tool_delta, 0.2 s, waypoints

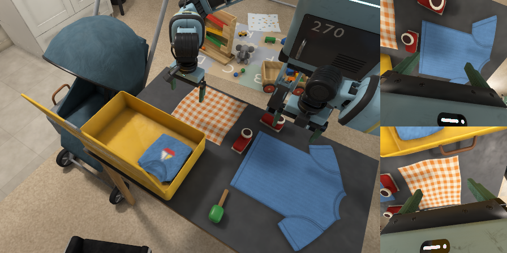R -10 655 607, 0 100 0, -86 0 51, 110. L 332 633 422, 0 100 0, 86 0 -51, 110. Base. Camera 806, 0 82 57, 100 0 0

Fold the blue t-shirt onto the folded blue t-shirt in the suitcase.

R498501500500500500500 L502499499500500500500 B523509489
